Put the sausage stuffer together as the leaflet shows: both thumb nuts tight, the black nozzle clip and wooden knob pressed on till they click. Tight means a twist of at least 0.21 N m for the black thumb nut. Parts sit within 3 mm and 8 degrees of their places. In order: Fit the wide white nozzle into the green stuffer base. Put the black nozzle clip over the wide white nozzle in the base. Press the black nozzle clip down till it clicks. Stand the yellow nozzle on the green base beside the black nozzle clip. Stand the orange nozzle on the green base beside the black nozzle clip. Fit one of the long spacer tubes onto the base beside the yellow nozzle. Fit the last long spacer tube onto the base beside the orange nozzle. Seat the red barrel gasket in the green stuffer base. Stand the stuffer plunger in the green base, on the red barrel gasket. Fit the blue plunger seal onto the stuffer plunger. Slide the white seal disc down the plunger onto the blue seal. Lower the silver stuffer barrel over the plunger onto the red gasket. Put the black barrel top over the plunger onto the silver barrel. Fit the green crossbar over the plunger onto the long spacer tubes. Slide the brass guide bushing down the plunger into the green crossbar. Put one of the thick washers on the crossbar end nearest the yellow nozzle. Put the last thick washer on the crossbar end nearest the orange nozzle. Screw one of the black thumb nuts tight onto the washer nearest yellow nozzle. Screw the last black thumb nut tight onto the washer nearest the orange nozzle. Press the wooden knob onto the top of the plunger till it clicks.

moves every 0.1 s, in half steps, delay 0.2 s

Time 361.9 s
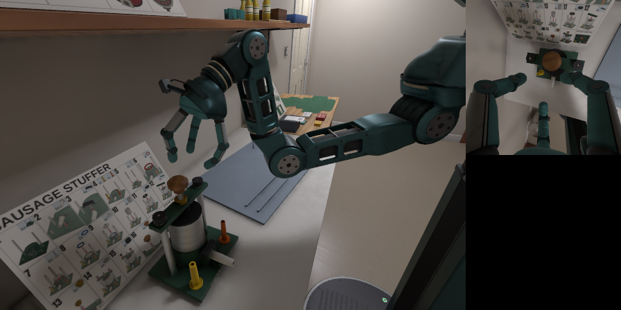C529 R472551355462591488568537563066t500459652i536521653m464521653e524569375

R514480492496496510500
hold
R500500500
hold
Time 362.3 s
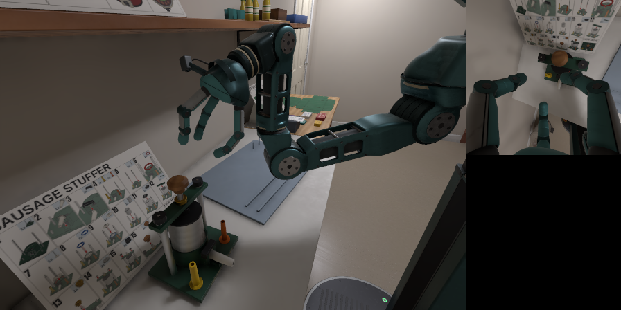C529 R477545353451586483561548563065t500459652i536521653m464521653e524569375

hold
hold
hold
hold
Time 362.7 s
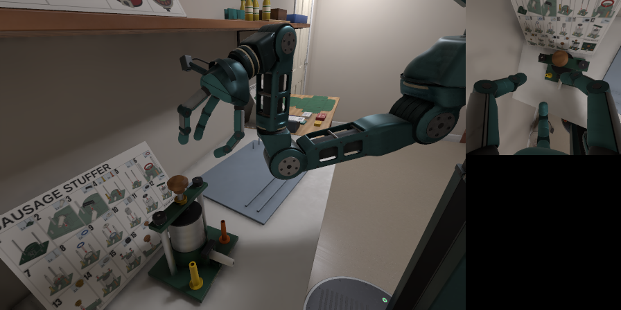C529 R477545353452586483561547564065t500459652i536521653m464521653e524569375

hold
hold
hold
hold
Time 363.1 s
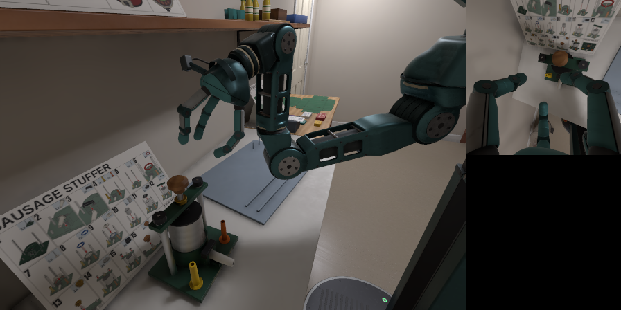C529 R477545353452586483561547564065t500459652i536521653m464521653e524569376

done
